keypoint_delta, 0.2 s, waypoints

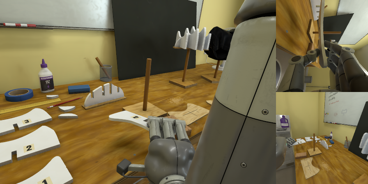R 79 258 376, 1 3 100, 6 -100 3, 4, tips 0 -17 175, 30 11 178, 0 10 177, -30 9 178. Camera 359, 2 37 93, 100 -6 0

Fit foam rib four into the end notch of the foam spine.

R484462512484546489486556497t500511496i500494497m500496499r500494497
